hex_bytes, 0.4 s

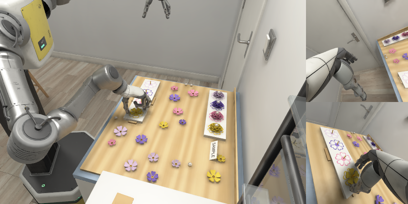R -70 643 733, 1 100 1, 94 -1 35, 61, tips 12 12 134, 26 90 136, 7 90 135, -11 43 71. L 19 366 1147, 0 100 0, -100 0 -9, 104, tips 9 10 133, 25 -112 135, 6 -113 135, -11 -113 131. Base. Camera 702, 1 64 77, 100 -1 0

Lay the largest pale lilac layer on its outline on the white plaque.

6EB6AE7218027FE4E862C8017F280680080080080181E8008008008008048027FE800800800000800800800800800800800800800800800800800800800
